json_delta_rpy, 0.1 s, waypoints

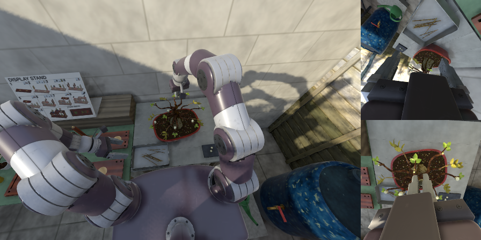R 558 -78 335, 25 5 -97, 21 -98 1, 12. L 311 255 226, 8 -64 -77, 89 39 -23, 94. Base. Camera 12 -9 889, 55 -8 -83, -15 -99 0

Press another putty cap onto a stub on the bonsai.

{"right": {"position": {"x": 19.5, "y": 20.6, "z": 9.9}, "rotation": {"roll": -0.1, "pitch": -0.4, "yaw": 2.5}, "grip": 0.00}, "left": {"position": {"x": -0.2, "y": -0.3, "z": 0.2}, "rotation": {"roll": -0.3, "pitch": 0.0, "yaw": -0.4}}, "base": {"forward": 0.0, "left": -0.3, "turn_left": 0.1}}
